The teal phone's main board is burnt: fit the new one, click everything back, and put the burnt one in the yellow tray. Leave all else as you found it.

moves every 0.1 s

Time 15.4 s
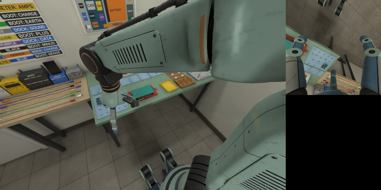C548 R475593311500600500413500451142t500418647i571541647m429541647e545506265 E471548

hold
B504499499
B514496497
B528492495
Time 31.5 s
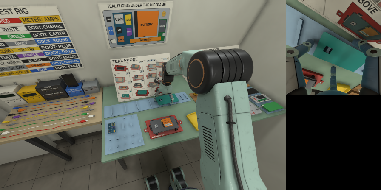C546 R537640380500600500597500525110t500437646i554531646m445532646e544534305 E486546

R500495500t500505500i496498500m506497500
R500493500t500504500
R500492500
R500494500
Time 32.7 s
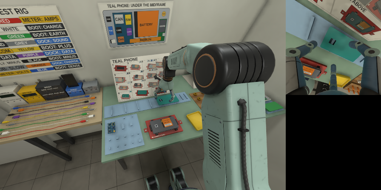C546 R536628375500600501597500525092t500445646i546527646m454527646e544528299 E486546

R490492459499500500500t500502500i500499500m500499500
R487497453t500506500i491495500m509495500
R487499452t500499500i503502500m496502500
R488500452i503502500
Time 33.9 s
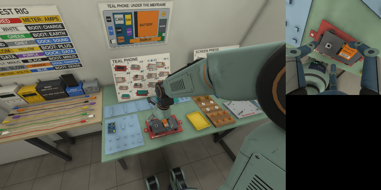C546 R524631327500600500597500525090t500447646i546527647m454527646e545510266 E486546

hold
R500500500
hold
hold
R500504500
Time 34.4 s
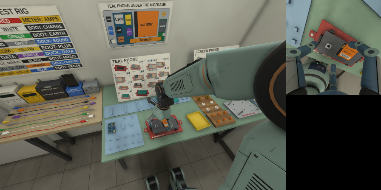C546 R524631327500600500597500525090t500447646i546527647m454527646e545510267 E486546

R500509500
R501512500
R501512500
R500510500
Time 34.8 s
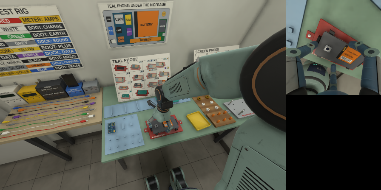C546 R524637327500600500597500525090t500447646i546527647m454527646e544512270 E486546

R500506500
R500502500
hold
hold
R500501500t500512497i490494496m511494496
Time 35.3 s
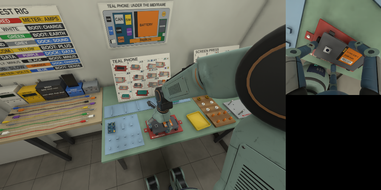C546 R524637327500600500597500525090t500447646i546527647m454527646e544512271 E486546

Rt500504500i496497500m504497500
Rt500506500i493496500m507496500
hold
Rt500511500i489494500m511494500
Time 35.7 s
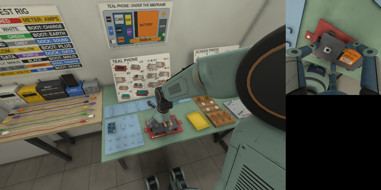C546 R524637327500600500597500525080t500451646i541523646m459523646e544512271 E486546

Rt500512499i488493499m512493499
R500502500t500511499i487493499m513493499
Rt500509499i486493498m515492498
Rt500510499i484492498m516492498
Rt500511498i483491497m518491497
Rt500512498i482491496m519490496
Rt500513498i481490496m520489496
Rt500514497i480489495m521489495
R500502500t500515497i478489495m522488495
R500500500t500516496i477488494m524487494
R500499500
R500497500500499499500t500517496i476487493m525487493
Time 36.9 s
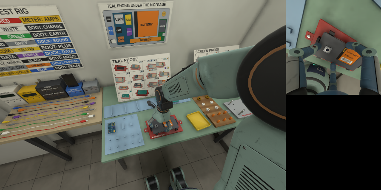C546 R524637327500600500597500525075t500456646i540522647m459523646e544512271 E486546

R500496500
R500495500500500500500
R500497500
R500497500t500515497i475490494m526490494
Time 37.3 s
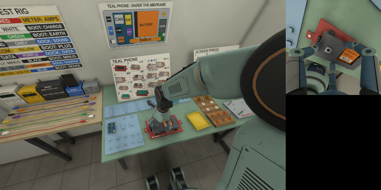C546 R524636327501600500597499525072t500458646i540520646m459521646e544511270 E486546

R500496500
R500494500
R500491500500500501500
R500489500
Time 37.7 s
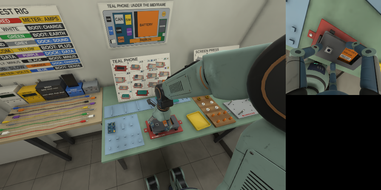C546 R524633327500600500597500526072t500460646i540521647m459522647e545511268 E486546

R500492500t500513497i474490493m526490493
R500497500
hold
hold
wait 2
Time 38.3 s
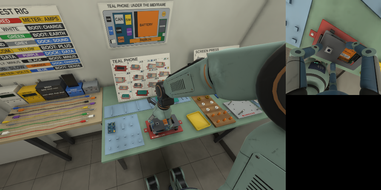C546 R524631327500600500597500525072t500460646i540521647m459522647e545510266 E486546

R497500505t500512498i475492494m526491494
R492500511t500511498i476493494m525492494
R485500521m525493494
R478500529t500509497m524493494
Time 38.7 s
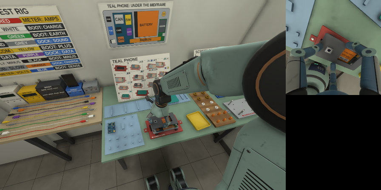C546 R521631332500600500597500525072t500460646i540522647m459522647e543512270 E486546

R473500536t500509498i477493495
R471500539500500499500
R471500540
R470501541
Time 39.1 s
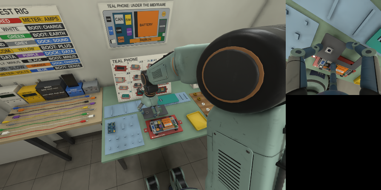C546 R508630349501600499597499525072t500461646i540522647m459523647e537519284 E486546

R470501541501501500500t500507499i477494495
R471500539
R475500533
R481502525
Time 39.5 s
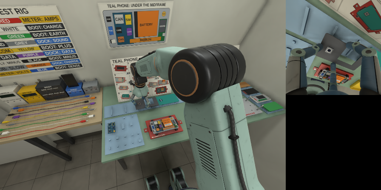C546 R496631365502600499597498525072t500461646i540522647m459523647e529529296 E486546

R489508514
R496514505i477495495m523494495
R500516501
R501516500
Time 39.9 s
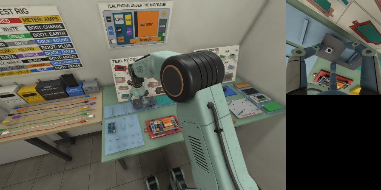C546 R493636369501600500597499525072t500461646i540523647m459523647e526534300 E486546

R500512500
R500507500
Rt500505499m524494495
hold
